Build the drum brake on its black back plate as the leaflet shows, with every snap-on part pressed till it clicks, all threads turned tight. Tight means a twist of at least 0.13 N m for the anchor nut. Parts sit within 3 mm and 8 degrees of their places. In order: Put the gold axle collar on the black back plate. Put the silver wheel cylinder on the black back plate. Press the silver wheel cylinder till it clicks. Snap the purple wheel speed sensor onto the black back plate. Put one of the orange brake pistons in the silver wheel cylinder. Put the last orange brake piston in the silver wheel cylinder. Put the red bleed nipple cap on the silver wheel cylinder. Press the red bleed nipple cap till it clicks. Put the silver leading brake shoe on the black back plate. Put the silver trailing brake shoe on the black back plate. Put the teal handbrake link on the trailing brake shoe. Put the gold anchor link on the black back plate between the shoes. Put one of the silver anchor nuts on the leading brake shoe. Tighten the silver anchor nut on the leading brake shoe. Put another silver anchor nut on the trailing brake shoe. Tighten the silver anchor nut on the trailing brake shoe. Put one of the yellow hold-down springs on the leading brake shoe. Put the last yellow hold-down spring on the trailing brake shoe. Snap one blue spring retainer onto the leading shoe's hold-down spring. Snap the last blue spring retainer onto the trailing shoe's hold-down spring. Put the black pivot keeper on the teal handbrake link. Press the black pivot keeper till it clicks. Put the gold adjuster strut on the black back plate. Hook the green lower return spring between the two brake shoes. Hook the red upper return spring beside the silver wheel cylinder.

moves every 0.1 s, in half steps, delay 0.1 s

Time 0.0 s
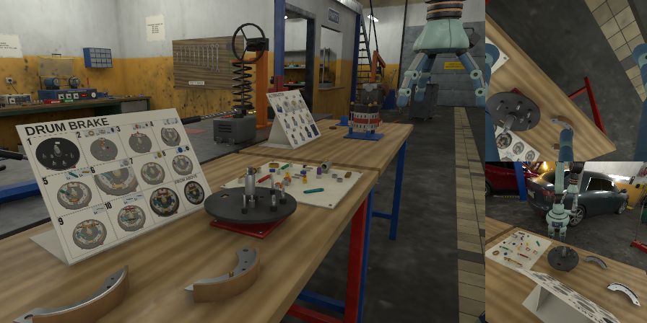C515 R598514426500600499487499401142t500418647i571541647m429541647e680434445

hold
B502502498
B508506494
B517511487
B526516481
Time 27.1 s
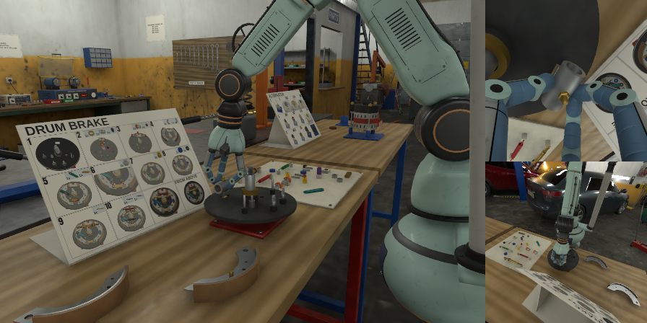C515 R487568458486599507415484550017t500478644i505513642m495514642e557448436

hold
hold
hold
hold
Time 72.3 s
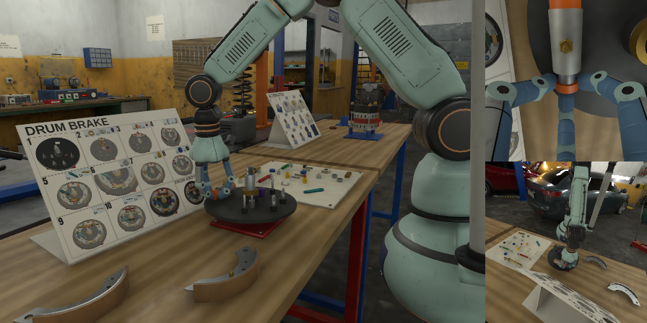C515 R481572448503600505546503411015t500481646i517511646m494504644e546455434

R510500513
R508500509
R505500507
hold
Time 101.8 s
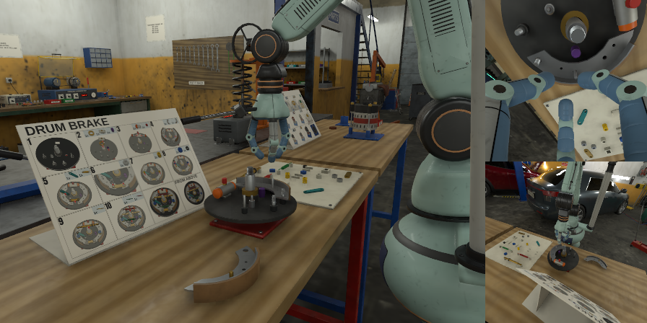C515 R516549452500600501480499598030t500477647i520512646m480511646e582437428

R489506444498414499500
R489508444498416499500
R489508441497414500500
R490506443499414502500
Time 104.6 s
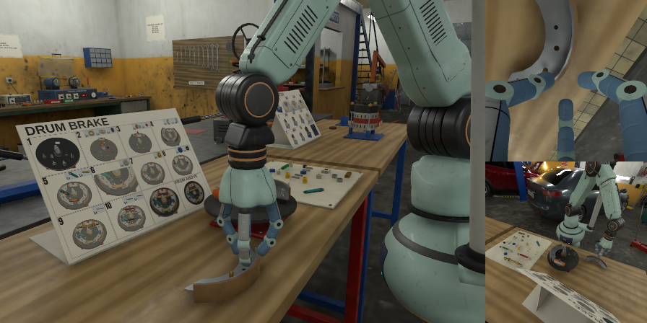C515 R503574378500600500580500440030t500477647i520512646m480511646e555448407

hold
hold
hold
R499510502
R499522504
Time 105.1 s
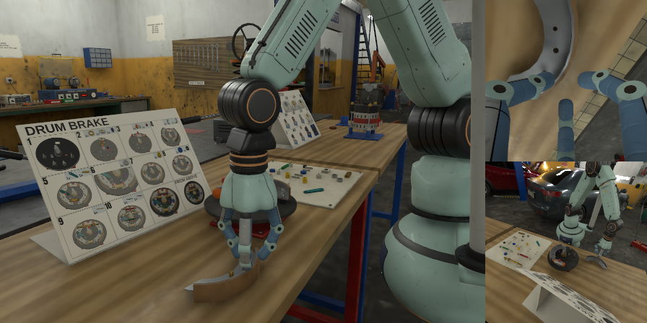C515 R503575378500600500580500440030t500477647i520512646m480511646e554449407

R500528503
R502528501
R500524500
R500518500
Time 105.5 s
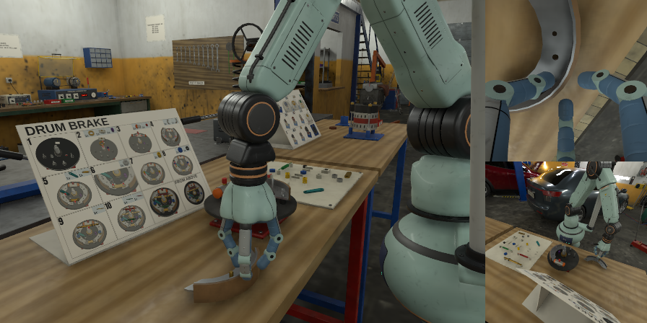C515 R503581379500600500580500440030t500477647i520512646m480511646e551451405

R500510500
hold
hold
Rt500505500i496498500m504498500
hold
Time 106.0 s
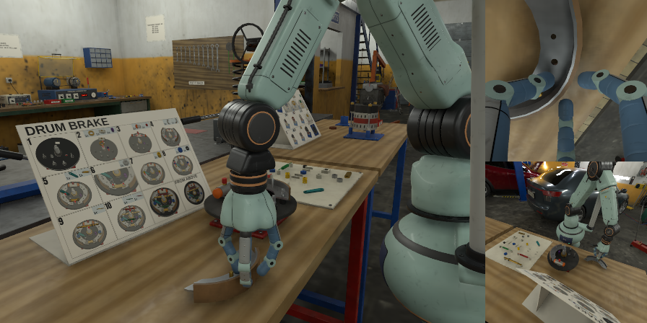C515 R503582379500600500580500440030t500477647i520512646m480511646e550452405

Rt500505500i496498500
Rt500505500i496498500m504498500
Rt500505500i496498500m504498500
Rt500505500i496497500
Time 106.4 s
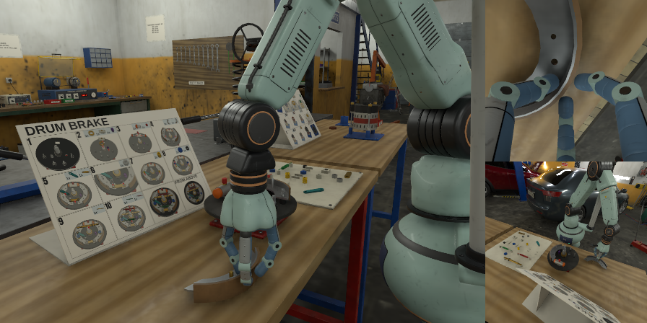C515 R503582379500600500580500440018t500484647i515509647m484509646e550452405

Rt500505500i496497500m504498500
Rt500500499i496497500m504498500
Ri500499500m504498500
Rt500502499i499499499m500499500
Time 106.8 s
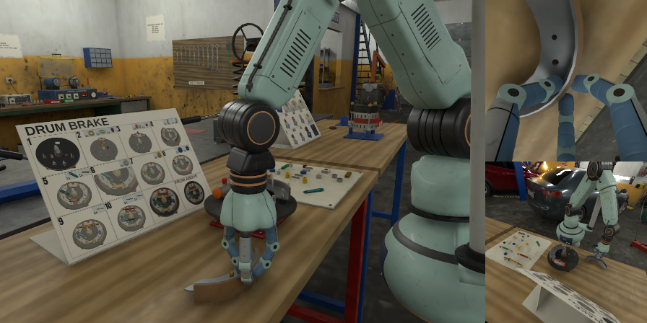C515 R503582379500600500580500440011t500487647i512507647m488507647e550452405

Rt500519491i481489487m517489488
Rt500532480i465480469m532481470
R500498500t500539468i460475453m540476453
R500490500i467475460m537475457
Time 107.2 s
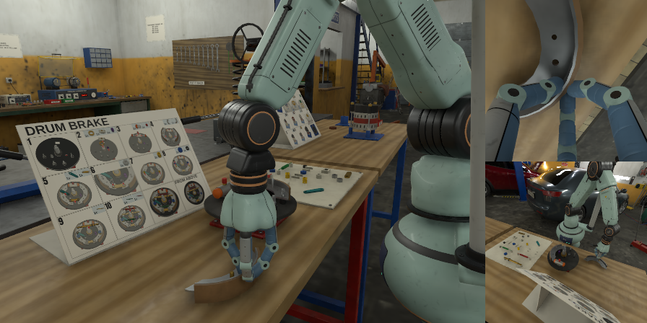C515 R503582379500600500580500440002t500490646i504506643m493506644e550452405

R500482500t500536470i466476458m537476456
R500472500
R500466500
R500476500
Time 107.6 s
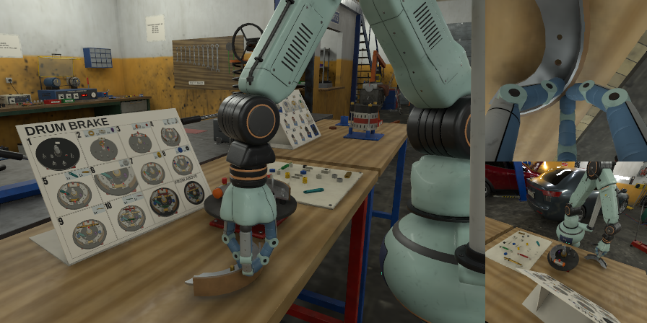C515 R503578379500600500580500440001t500490645i502507643m493506644e553449406

hold
hold
R498482509500508500500
R496464523502516501500
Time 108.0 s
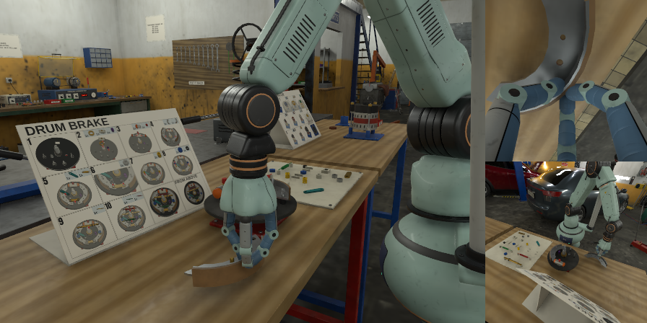C515 R503576379500600500579500439001t500490645i502507643m493506644e554448407

R494458539502528501500
R491458555502540501500
R486456577502554501500
R483456595502566501500
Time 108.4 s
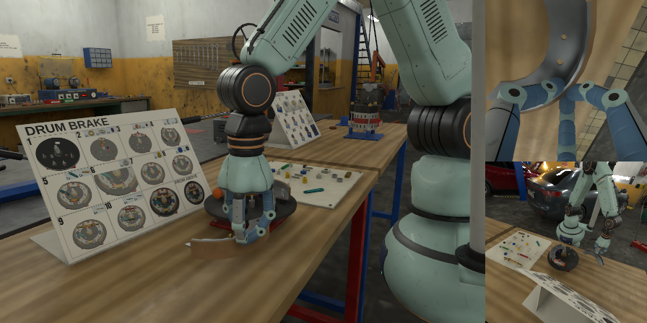C515 R501567389499600500561501421001t500490645i502507643m492506644e561444414

R480456606502576501500
R480460606503576503500
R483468595503568503500
R487478578503558503500
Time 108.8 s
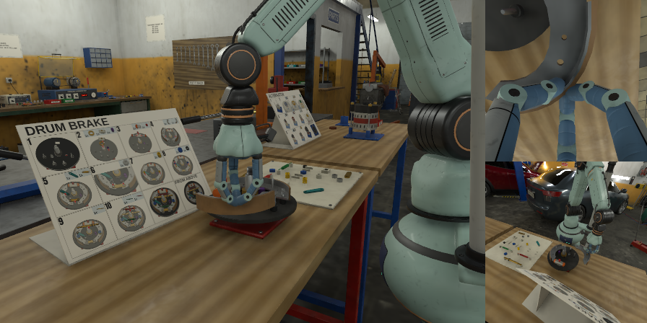C515 R497558411499600501510501401001t500490645i502507643m492506644e565442422

R490488562502546501500
R491500552502536501500
R494518532502522501500
R497528516502512501500
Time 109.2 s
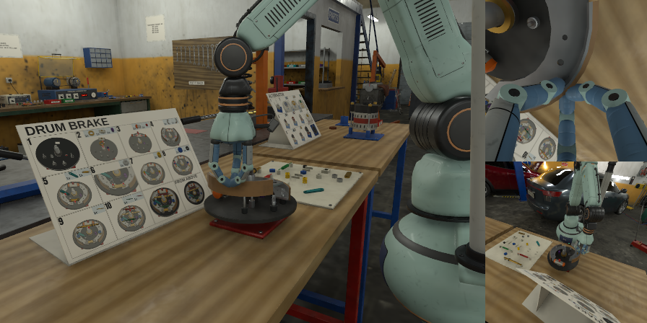C515 R495557424498600502478501403001t500490645i501507642m492506644e564443425

R499520504
hold
hold
hold
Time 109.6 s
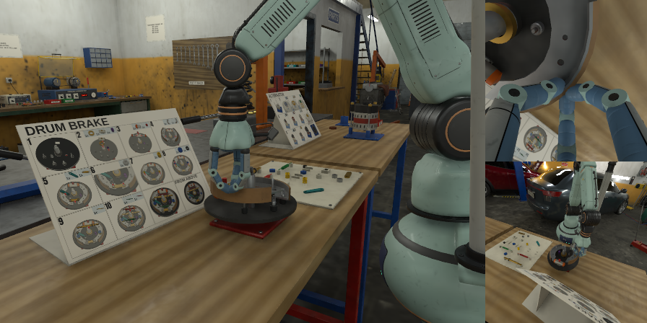C515 R495561425498600502475502403001t500490645i501507642m492506644e563443425

R502500501503496500500
R502504504503492500500
R502512501
R500520500500498500500
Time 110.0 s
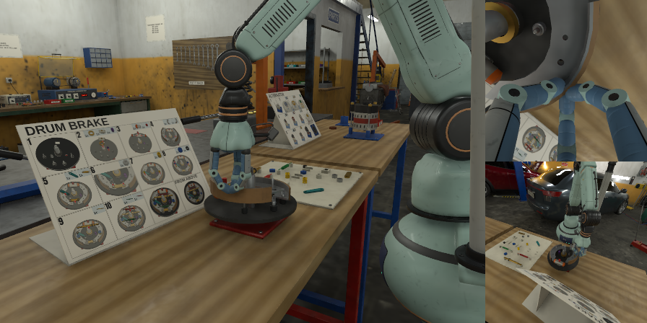C515 R495562426498600503478503403001t500490645i501507642m492506644e562444425

R500522500
R500522500
R500522500
R500520500
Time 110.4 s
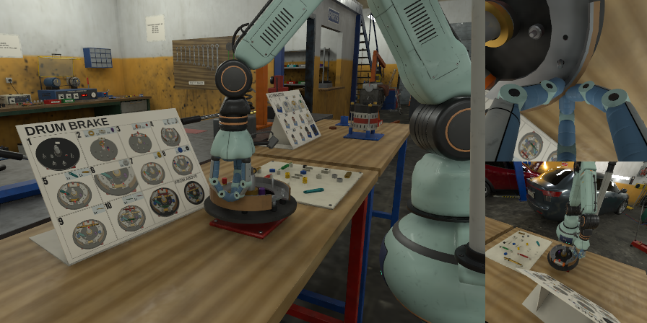C515 R495567426498600503478502402001t500490645i501507642m492506644e559446425

R502510501
hold
R501498498
hold
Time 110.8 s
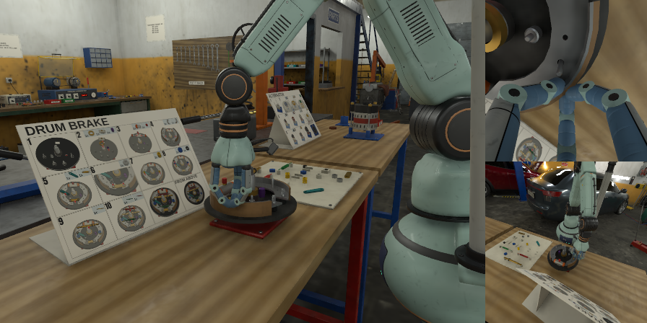C515 R495569426498600503478502402001t500490645i501507642m492506644e558446425

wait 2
R500500500t500520487i480485482m523486481
Rt500499500i499500500m501500500
Rt500498500i502501500m498501500
Rt500496500i504502500m497502500
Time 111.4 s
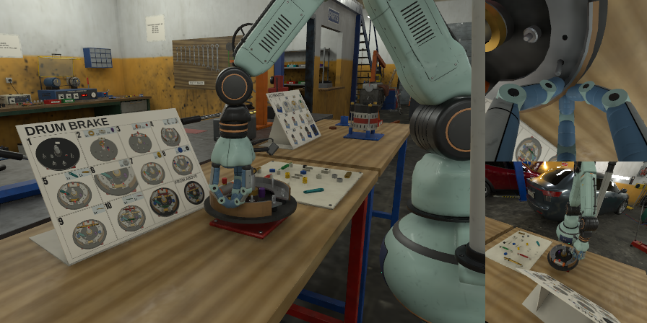C515 R495569426498600503478503402006t500488646i502508643m490507645e558446425

Rt500494500i508502501m496502500
Rt500493500i511502502m495502501
Ri513503503m495502501
Ri512501503
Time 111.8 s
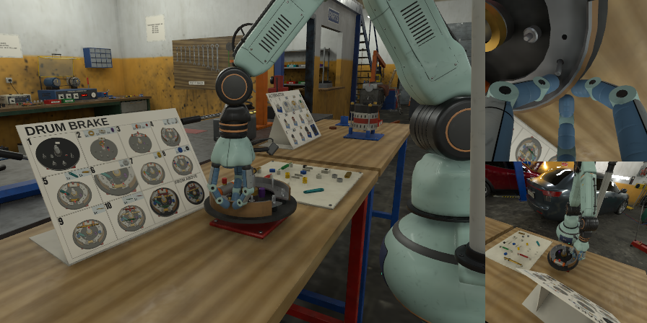C515 R495569426498600503478503402019t500481646i513511645m485509646e558446425

R500490500t500499501m498501501
R500470500i502499501
R500450503i499499500
R503436505500504500500i498499500m499500500
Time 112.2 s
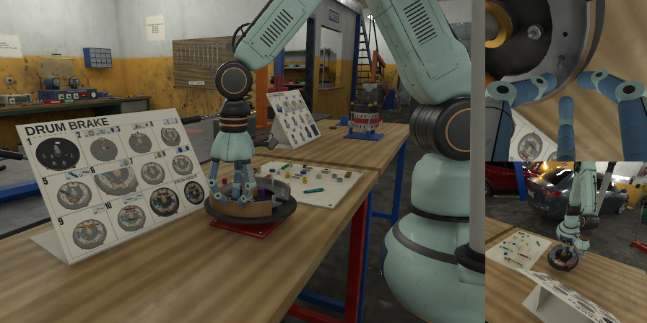C515 R495563426498600503478503402025t500480647i519510647m483510647e562444425

R510436513500514500500t500496500i502502500m496502500
R519444524499524502500i502502500
R527458533497532500500
R531470541498540499500
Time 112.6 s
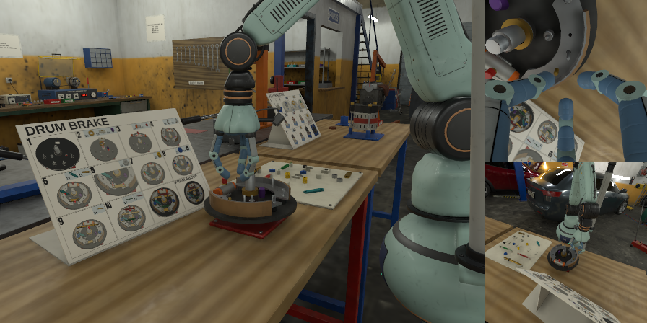C515 R498552430497600503466502406030t500476647i520512647m480511647e569441425

R537482552500550500500
R550490562499562502500
R558498571497572500500
R563506578498576499500
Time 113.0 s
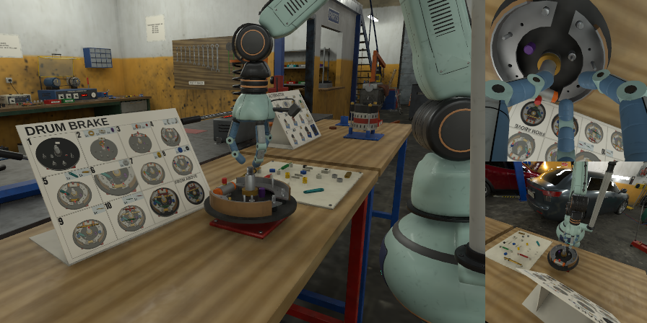C515 R509548444498600502425499434032t500476647i520512647m479512647e580437427

R563514581500580500500
R563518581500580500500
R561520580500578500500
R563520581500580500500
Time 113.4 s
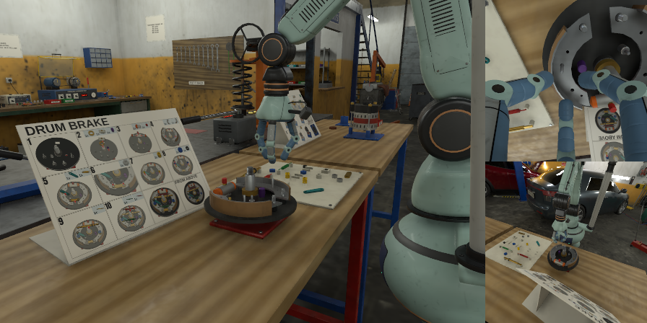C515 R523552462498600501401498489032t500476647i520512647m479512647e584437429

R564522582498580499500
R563524581500580500500
R560526578501578498500
R561530577501576498500
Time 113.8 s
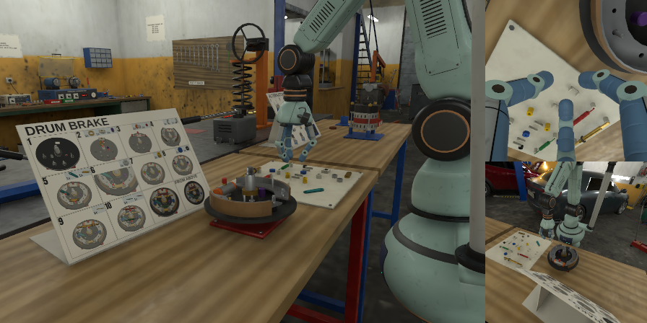C515 R535556478499600500409499542032t500476647i520512647m479512647e584437432

R555534569501566498500
R545534556500554500500
R532532542500542500500
R529534537501536498500
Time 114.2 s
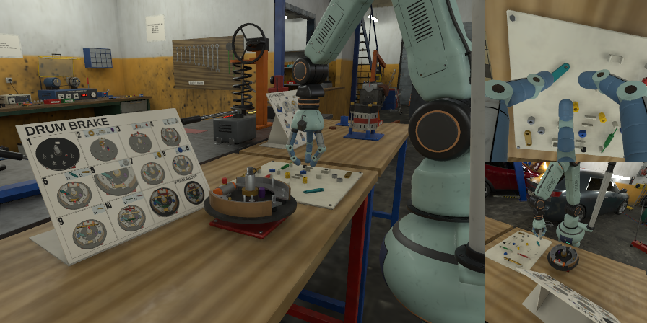C515 R546564491499600500438500579032t500476647i520512647m479512647e581439440

R526544535501534498500
R523556529501528498500
R516560521501520498500
R508550509500510500500
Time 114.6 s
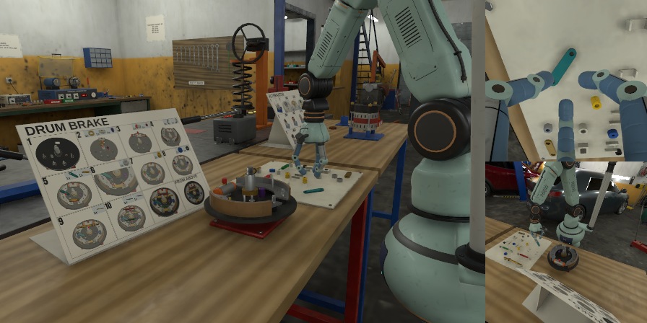C515 R551576499500600500460500592032t500476647i520512647m479512647e576445452

R503534503
R500514500
hold
hold
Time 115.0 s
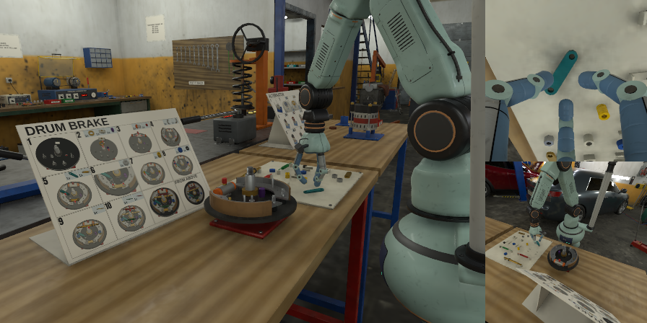C515 R552580499500600500461500592032t500476647i520512647m479512647e575447456

hold
R500512500
R500526500
R500526500
R500520500
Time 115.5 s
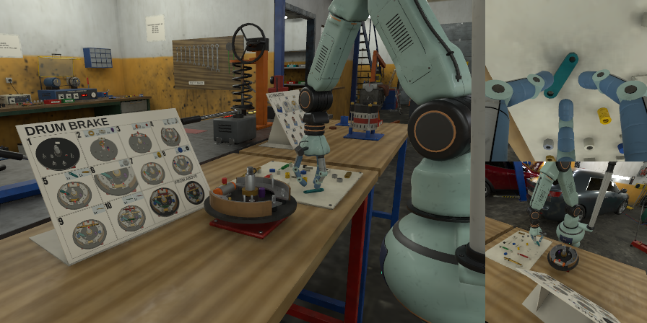C515 R552584499500600500461500592032t500476647i520512647m479512647e573449459

R501512498
hold
Rt500505500i496497500m504498500
hold
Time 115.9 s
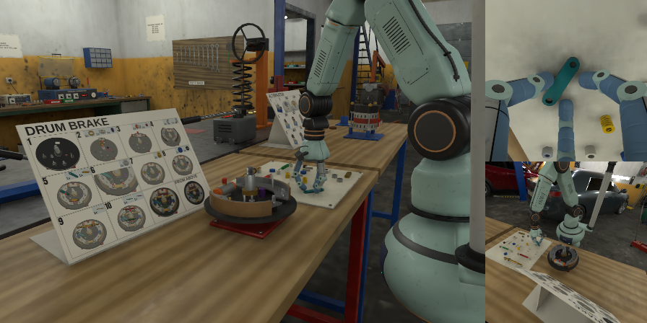C515 R552586499500600500461500592031t500476647i520512647m479512647e572449459

Rt500505500m504498500
Rt500505500i496497500m504497500
Rt500505500i496498500m504497500
Rt500501500i496498500m504497500
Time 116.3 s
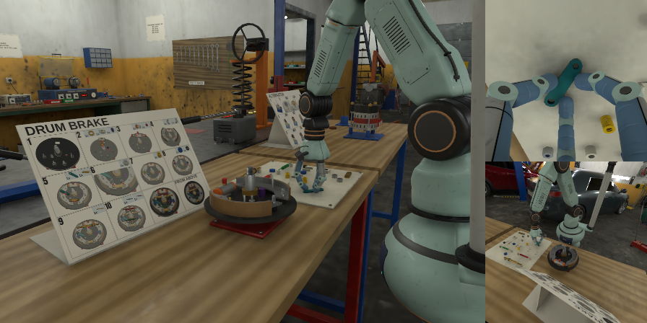C515 R552586499500600500461500592021t500482647i516509647m484509647e573449459

R499502502i495497500m505497500
Rm505497499
Ri495497499m505497499
Ri495497499m505496499
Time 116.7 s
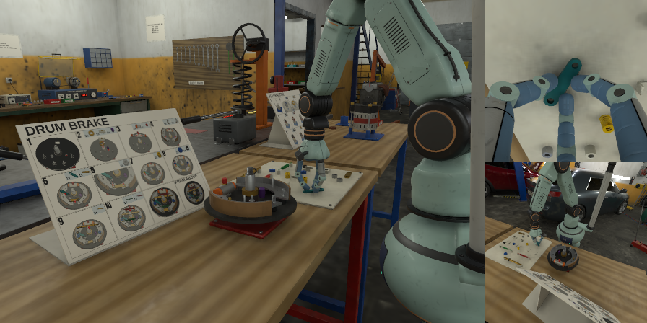C515 R552586499500600500461500592015t500481647i512507647m488508647e572449459

Ri495496499
Ri496496500m505496500
Ri496496499
Ri495496499m505496499
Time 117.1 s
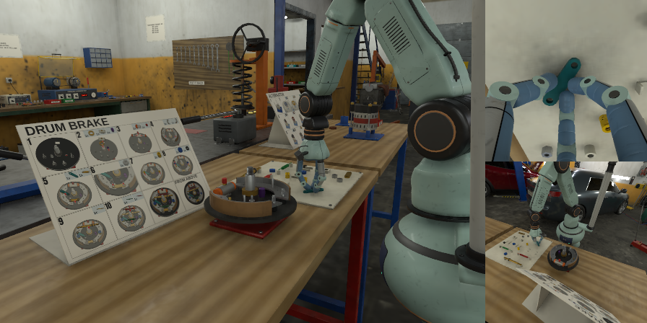C515 R552586500500600500461500592011t500480648i508506647m491506648e573449459

Rt500507497i494496496m506496496
Rt500509497i493495495m507495495
R501502498i492494495m508494495
R501494498
R501486498t500506497m508494495
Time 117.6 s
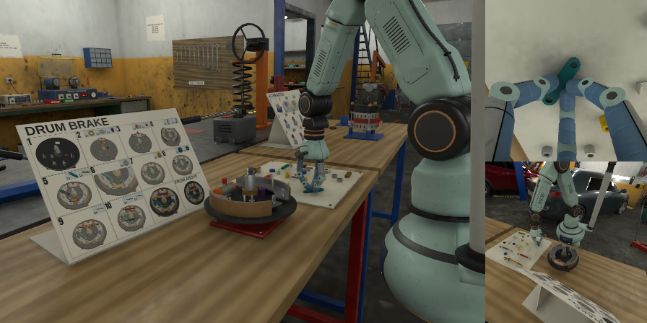C515 R552585499500600500461500592006t500484646i506505647m494505647e573449459

R500476500t500507497i491495495m509495495
R500470500t500508496i490495494m510494494
R500480500t500509496i489494493m511493493
Ri488493492m512493492
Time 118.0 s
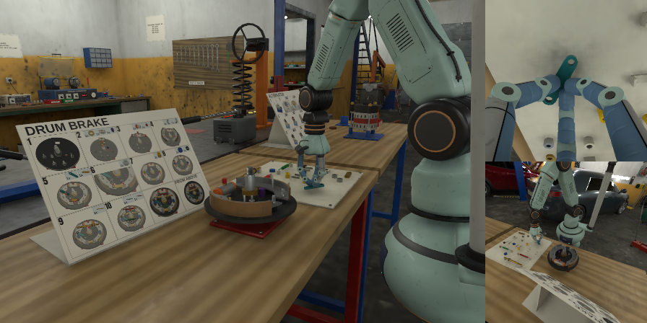C515 R552580499500600500461500592004t500484646i506503646m494504646e575446455

Rt500510495i487493491m513492491
Rt500511495i486492491
R498496499t500512494i485492490m514491490
R495478496500496500500t500513494i484491489m515491489
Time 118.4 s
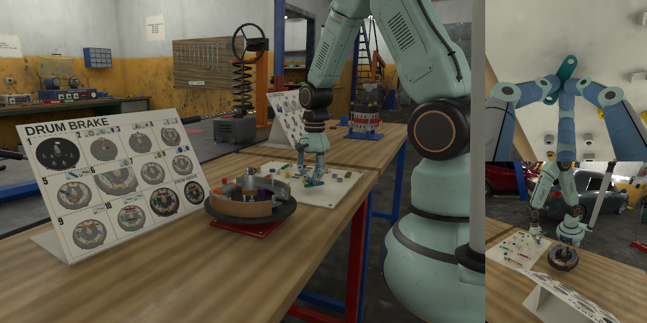C515 R552580499500600500461500592003t500484646i506503646m494504646e575446455

R494458492500488500500t500514493i483491488m516490488
R488452483500478500500t500515492i482490487m517489487
R479454475501466498500m518489487
R473458467501456498500t500516492i481489486m519488486
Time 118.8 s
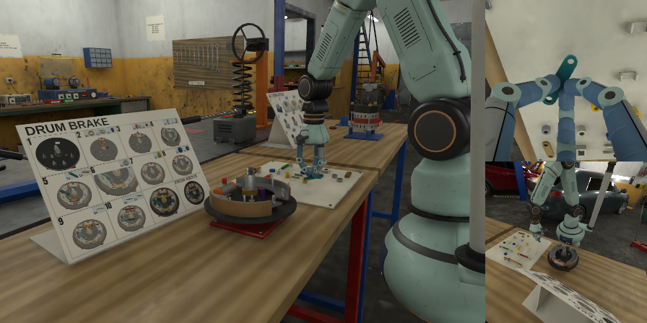C515 R550571496500600500450500587003t500484646i505503646m495504646e578442447

R469462462500448500500t500517491i480488485m520488485
R462464452500434500500t500518491i479488484m521487484
R454464443501422498500t500519490i478487483m521487483
R449466437500416497500i477487482m522487482
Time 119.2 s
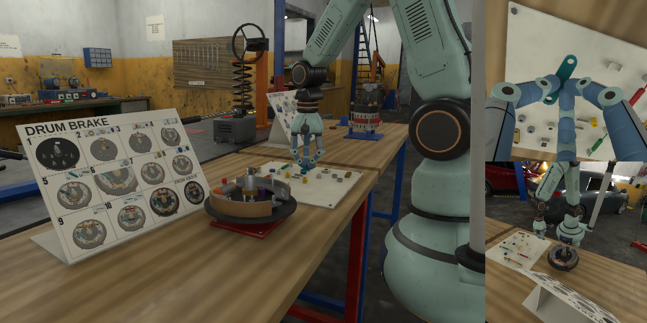C515 R542563487500600502416499555003t500484647i505503646m495504646e581439437

R449472437498416499500t500519489
R449474437498414499500
R450474438500414497500
R449476437500414497500
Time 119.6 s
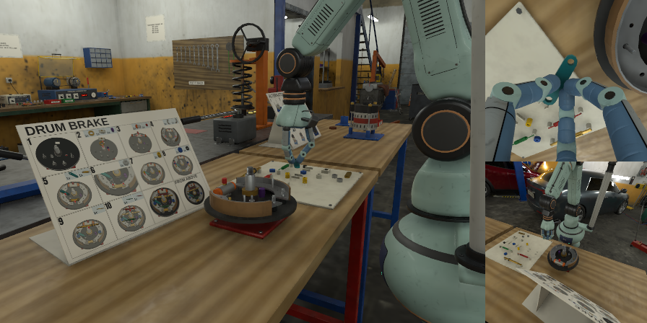C515 R531556473501600503400501493003t500484646i505503646m495504646e583437431

R449476437498414499500
R449474439498416499500
R450476438500416497500
R449478437500414497500
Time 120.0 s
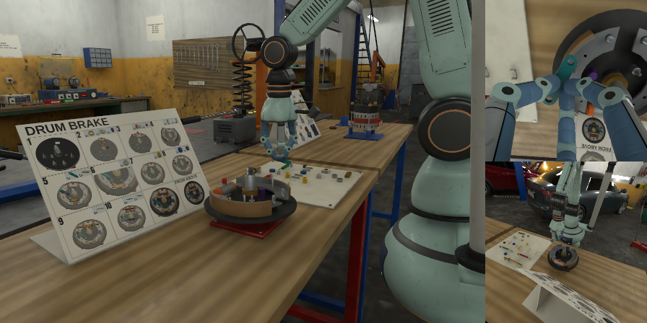C515 R520550459501600504426503433003t500484646i505503646m495504646e583437428

R450480438500416497500
R450486438500416497500
R452492442500420497500
R460502451500434497500
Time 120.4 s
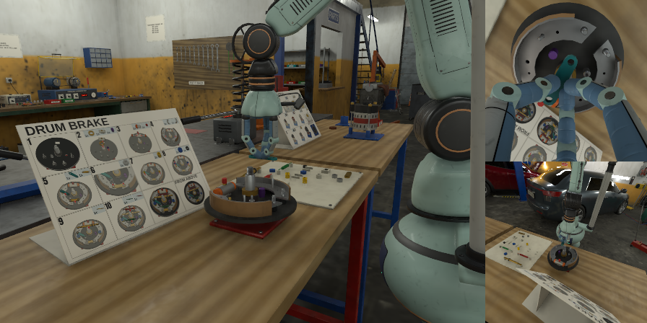C515 R509547445501600505481505402003t500484646i505503646m495504646e579438427

R468510460500446497500
R474518468500456497500
R479530472500462497500
R482548477498468499500
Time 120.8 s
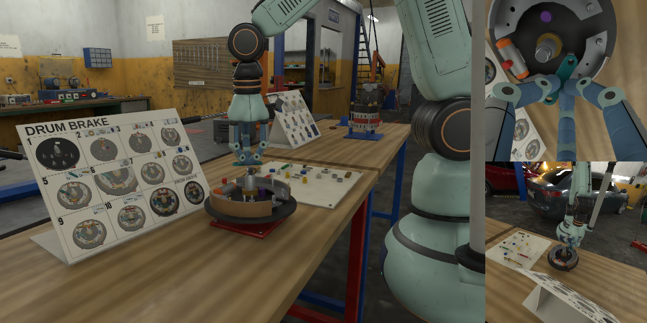C515 R502550436501600506521506402003t500484646i505503646m495504646e572440426

R486562483500476500500
R492558491500488500500
R498546496
R500526500
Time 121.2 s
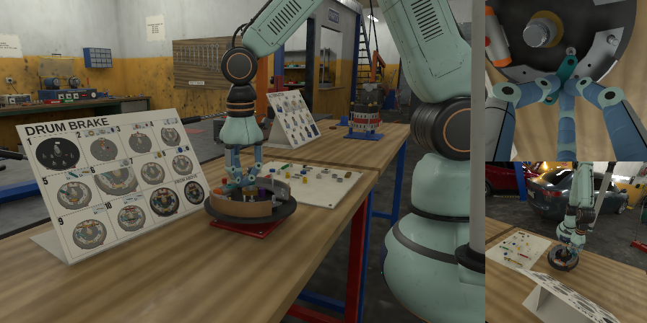C515 R500562433501600506535505407003t500484646i505503646m495504646e564443427

hold
hold
hold
R500502500497498500500
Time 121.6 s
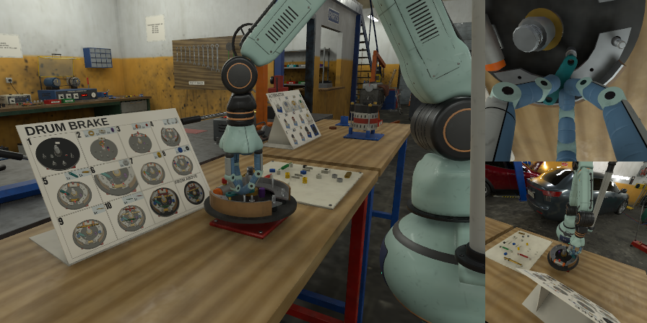C515 R500564433501600506535505407003t500484646i505503646m495504646e563443427

R501506498496498502500
R503512500
R502516501
R500520500
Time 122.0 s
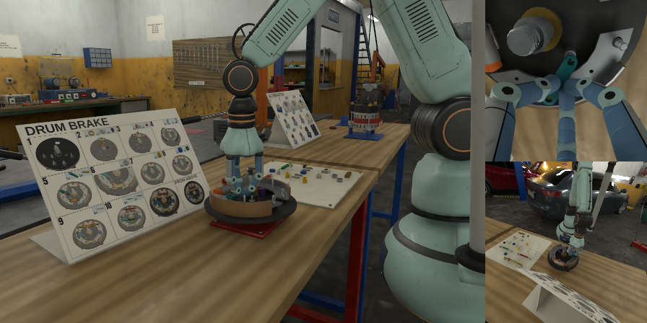C515 R500566433500600504536504407003t500484646i505503646m495504646e562444427

R500518500
R500510500
R500504500
hold
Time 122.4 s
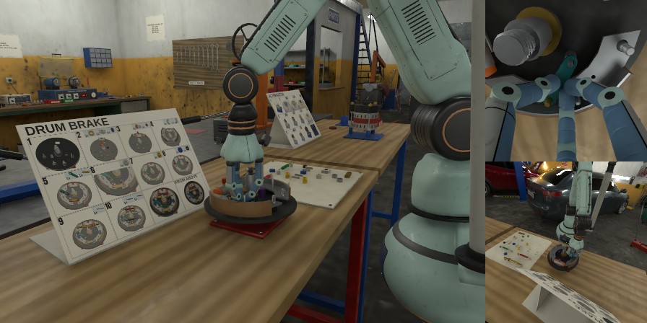C515 R500569433500600504536504407003t500484646i505503646m495504646e560445427

hold
Rt500517491i480488485m519488485
Rt500511495i491495492m509494492
Rt500503499i504502499m496501499
Rt500500501i508505501m491504501
hold
R500500500498500499500t500499500
